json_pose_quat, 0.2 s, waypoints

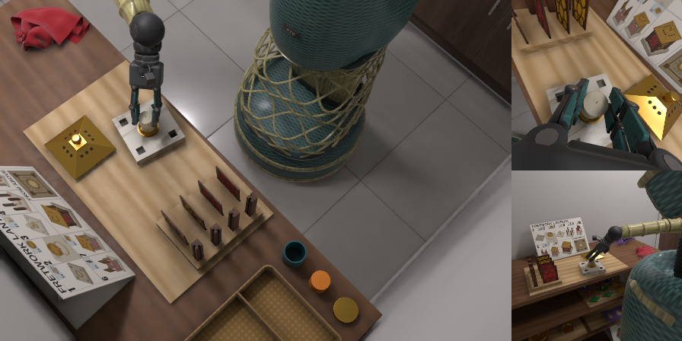R 703 -99 102, 56 41 -72, 59 -81 0, 38. Camera 1115 534 1506, -32 -21 -92, -65 76 6
{"arm": {"position": [0.703, -0.099, 0.102], "rotation": [0.115, -0.883, -0.289, -0.353], "gripper": 0.038}}

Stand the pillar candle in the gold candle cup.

{"arm": {"position": [0.703, -0.099, 0.097], "gripper": 0.028}}
